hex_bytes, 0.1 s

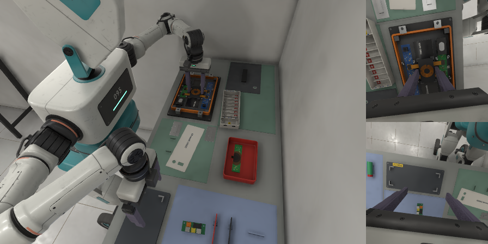R -137 612 256, 0 100 0, 25 0 97, 128. L 17 684 808, 0 100 0, -97 0 25, 53. Base. Camera 1519, -5 75 66, 100 6 0

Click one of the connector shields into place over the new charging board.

80080080080080080000083F80F793800800800D28800800800
